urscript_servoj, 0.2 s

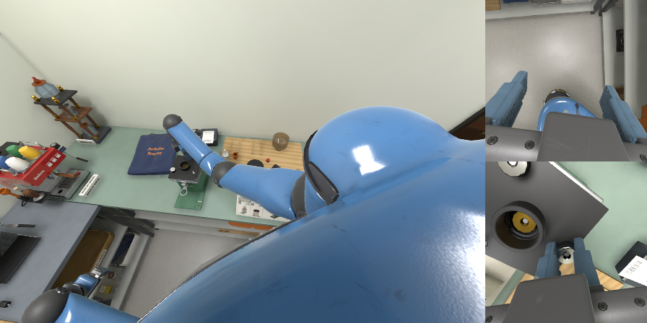R joints -8 42 61 0 -104 -83, 665 -133 1023, 0 0 -100, 100 1 0, 21. L joints 30 -11 129 0 -98 0, 376 387 992, 29 18 -94, 50 -86 -1, 94. Torso joints 786. Base. Head -38 55. Camera 87 -44 1701, 45 -35 -82, -62 -79 0
servoj([-0.1414, 0.7412, 1.0703, -0.0035, -1.8067, -1.4437]) # right
rq_move(197) # right
servoj([0.5194, -0.1922, 2.2469, -0.0081, -1.7062, 0.0027]) # left
rq_move(0) # left
set_torso([0.786])
set_base([0.000, 0.000, 0.0000])
set_head([-0.6632, 0.9602])

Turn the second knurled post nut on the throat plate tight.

servoj([-0.1422, 0.7367, 1.0788, -0.0052, -1.8122, -0.9983]) # right
rq_move(221) # right
servoj([0.5209, -0.1938, 2.2491, -0.0073, -1.7062, 0.0016]) # left
set_base([0.000, 0.000, 0.0002])
